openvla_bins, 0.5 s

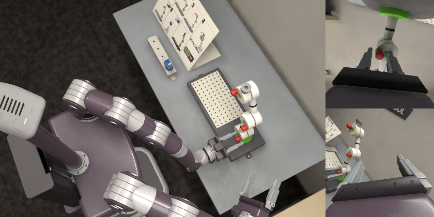R 332 235 1146, 41 -89 22, 53 4 -85, 94. L 323 132 1502, 89 -43 11, -44 -83 33, 42. Base. Camera 1619, -5 -34 -94

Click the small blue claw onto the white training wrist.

128 128 128 128 128 128 255 117 132 126 128 128 128 114 128 128 128
